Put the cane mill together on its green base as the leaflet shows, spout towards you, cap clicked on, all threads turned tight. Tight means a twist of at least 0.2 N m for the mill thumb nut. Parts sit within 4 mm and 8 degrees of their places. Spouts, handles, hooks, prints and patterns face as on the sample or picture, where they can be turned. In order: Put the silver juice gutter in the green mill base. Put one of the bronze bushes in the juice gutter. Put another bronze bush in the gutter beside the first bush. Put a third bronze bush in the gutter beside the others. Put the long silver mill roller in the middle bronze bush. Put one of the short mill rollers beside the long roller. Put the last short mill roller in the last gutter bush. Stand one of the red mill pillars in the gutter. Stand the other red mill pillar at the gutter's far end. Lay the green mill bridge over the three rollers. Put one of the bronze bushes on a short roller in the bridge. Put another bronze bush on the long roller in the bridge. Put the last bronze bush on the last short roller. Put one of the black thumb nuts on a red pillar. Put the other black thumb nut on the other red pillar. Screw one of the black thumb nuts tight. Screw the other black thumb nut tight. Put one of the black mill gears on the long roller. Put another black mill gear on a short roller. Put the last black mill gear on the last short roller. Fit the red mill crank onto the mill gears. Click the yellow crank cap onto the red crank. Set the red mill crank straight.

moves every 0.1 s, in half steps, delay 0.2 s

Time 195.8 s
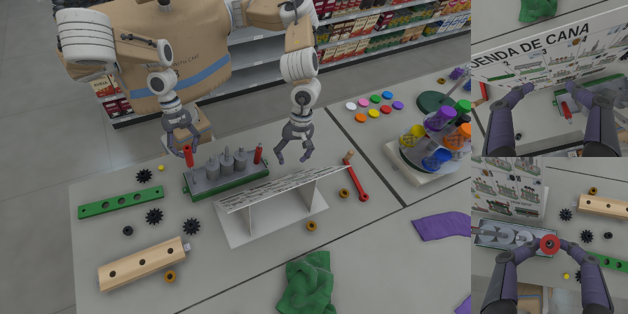C557 R465671365523587458414499449022t500481646i500519646e429572364 L550666356504597474401500485051t500534646i500466647e546592429

hold
hold
R498498501
hold
hold
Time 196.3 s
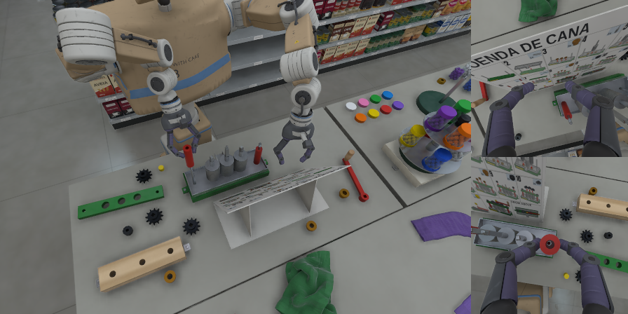C557 R465671365523588458414499449022t500481646i500519646e429572364 L550666356504597474401500485051t500534646i500466647e546592429

hold
hold
hold
hold
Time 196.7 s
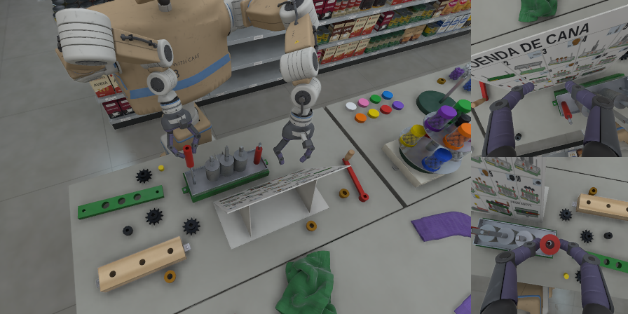C557 R465671365523588458414499449022t500481646i500519646e428572364 L550666356504597474401500485051t500534646i500466647e546592429

R498502501502502499500
R498506501
R498508501502500499500
R496506502
R496506502
